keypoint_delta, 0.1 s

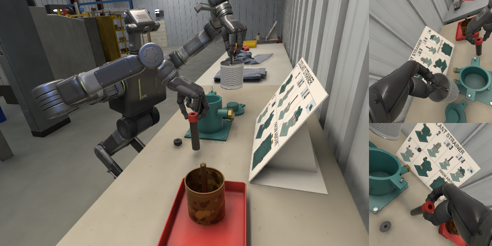R 0 282 642, 0 100 0, 99 0 -14, 25, tips 16 25 124, 25 64 126, 8 66 126, -10 43 56, -22 42 51. L 169 138 875, 0 100 0, -44 0 90, 2, tips 16 -38 124, 24 -52 125, 7 -58 126, -10 -42 56, -22 -42 51. Base. Camera 436, -4 43 90, 99 10 0

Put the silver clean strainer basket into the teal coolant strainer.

R500499500515499498485499502t504532488i496480492m499487495r500499500l501499501 L456481475503501497496501504t500485494i498506498m499510495r500500500l500500500 B500500500
